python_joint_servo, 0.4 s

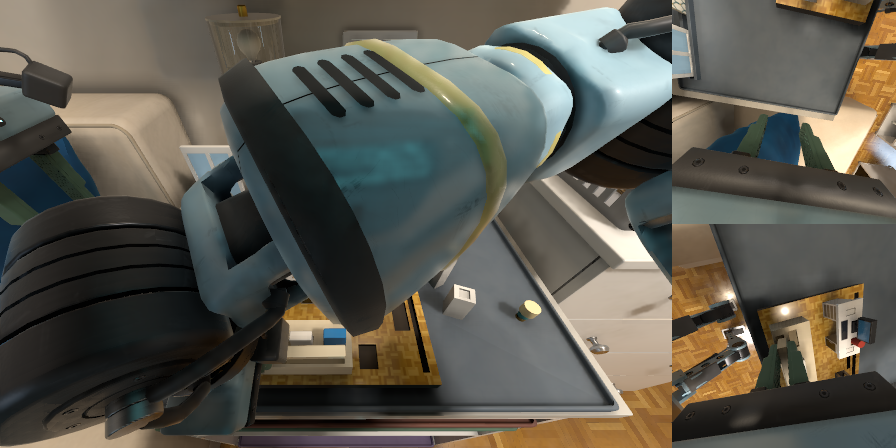R joints 146 -5 -92 114 -81 84 28, 316 85 89, 21 -2 -98, 98 1 21, 11. L joints -27 117 87 113 -68 106 -41, 435 321 196, 1 -1 -100, -100 5 -1, 45. Torso joints 319. Base. Head 0 45. Camera 223 0 391, 71 0 -71, 0 -100 0
right.servo_j([2.541, -0.085, -1.598, 1.992, -1.408, 1.474, 0.482])
right.gripper.move(0.011)
left.servo_j([-0.479, 2.037, 1.521, 1.968, -1.192, 1.845, -0.713])
left.gripper.move(0.045)
torso.move(0.319)
base.move(0.000, 0.000, 0.000)
head.move(0.000, 0.787)

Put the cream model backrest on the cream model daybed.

right.servo_j([2.536, -0.086, -1.606, 1.995, -1.416, 1.471, 0.487])
right.gripper.move(0.009)
